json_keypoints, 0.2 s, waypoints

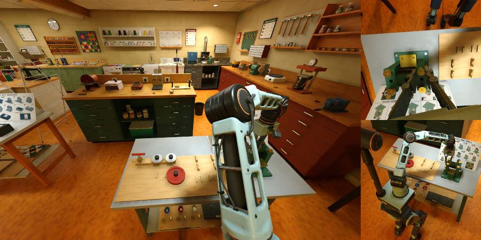R 514 -215 191, 0 0 -100, -35 94 0, 22. Base. Camera 9 143 678, 84 8 -54, 9 -100 0
{"arm": {"points": [513.0, -214.7, 310.9, 520.9, -234.7, 190.9, 506.2, -194.9, 190.8]}, "base": [0.0, 0.0, 0.000]}

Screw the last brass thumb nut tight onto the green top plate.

{"arm": {"points": [513.1, -214.9, 310.9, 523.7, -241.7, 190.9, 503.4, -187.9, 190.9]}, "base": [-0.2, 0.0, 0.000]}
